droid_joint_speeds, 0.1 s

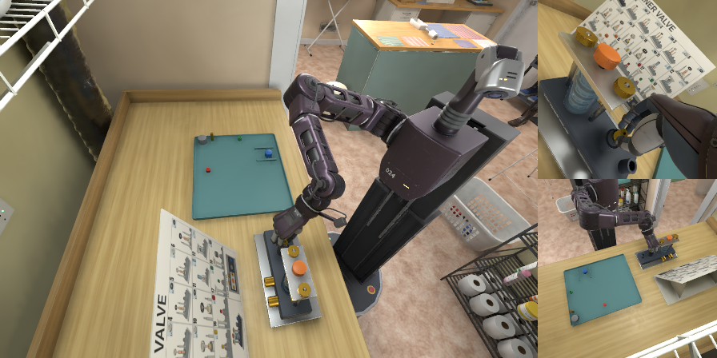R joints 113 24 -115 106 67 -68 94, 533 -24 103, 0 0 -100, 100 -7 0, 9, tips 13 27 104, 20 48 105, 5 49 105, -8 35 49, -18 34 44. Torso joints 752. Base. Camera 784 187 723, -41 -51 -76, -84 54 9

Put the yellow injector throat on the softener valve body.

[-0.04, 0.00, -0.02, 0.00, -0.05, 0.01, 0.03, 1.00, 0.000, 0.000, 0.000, 0.000, 0.000, 0.000, 0.000, 0.000, 0.000, 0.000, 0.000, 0.000, 0.000, 0.000, 0.000, 0.000, 0.000, 0.000, 0.00]
